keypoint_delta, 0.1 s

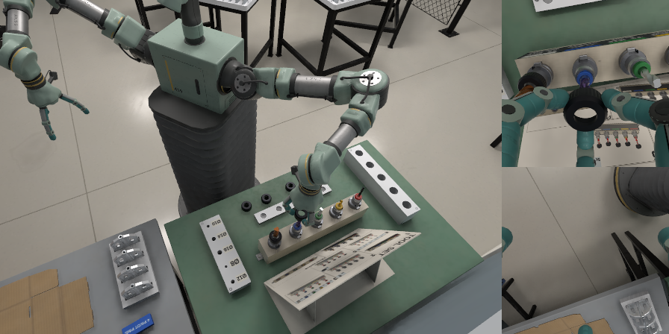R -655 726 740, 0 100 0, 87 0 -49, 142, tips 0 -82 147, 71 41 147, -71 41 147. L 164 823 428, 0 100 0, 67 0 74, 36, tips 0 26 146, 22 -13 146, -23 -13 147. Base. Camera 1044, 1 80 59, 100 -1 0

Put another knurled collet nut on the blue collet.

R500500500500500500500500500 L500500500490501489510501510t500491497i490506496m512506495 B500500500
